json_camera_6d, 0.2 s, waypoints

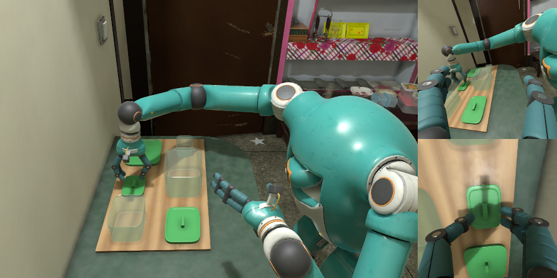R -258 121 1138, -9 85 52, -100 -6 -8, 45, tips 0 -31 145, 12 31 146, -12 31 146. L 85 111 812, -27 -46 85, 92 15 37, 126, tips 0 75 145, 12 -74 147, -12 -74 147. Base. Camera 1578, 3 -84 -53
{"right": {"position": [-0.258, 0.121, 1.138], "rotation": [0.034, 0.528, -0.849, -0.995, -0.060, -0.077], "gripper": 0.045, "thumb": [0.000, -0.031, 0.145], "index": [0.012, 0.031, 0.146], "middle": [-0.012, 0.031, 0.146]}, "left": {"position": [0.085, 0.111, 0.812], "rotation": [0.300, -0.874, -0.382, 0.915, 0.151, 0.373], "gripper": 0.126, "thumb": [0.000, 0.075, 0.145], "index": [0.012, -0.074, 0.147], "middle": [-0.012, -0.074, 0.147]}, "base": [0.000, 0.000, 0.000]}

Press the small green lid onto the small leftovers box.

{"right": {"position": [-0.256, 0.131, 1.144], "rotation": [0.034, 0.528, -0.849, -0.995, -0.060, -0.077], "gripper": 0.034, "thumb": [0.000, -0.025, 0.145], "index": [0.012, 0.025, 0.146], "middle": [-0.012, 0.025, 0.146]}, "left": {"position": [0.085, 0.111, 0.812], "rotation": [0.300, -0.874, -0.382, 0.916, 0.151, 0.373], "gripper": 0.126, "thumb": [0.000, 0.075, 0.145], "index": [0.012, -0.074, 0.147], "middle": [-0.012, -0.074, 0.147]}, "base": [0.000, 0.000, 0.000]}
